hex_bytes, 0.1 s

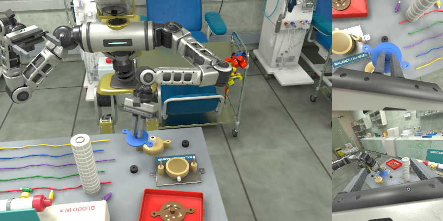R -422 468 956, 77 13 -63, -63 -1 -78, 110. L -116 741 832, -18 90 -39, -91 -1 41, 15. Camera 867, -1 61 79, 100 2 0

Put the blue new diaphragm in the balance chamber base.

8008008008008008000008486998238BB81C698FFF
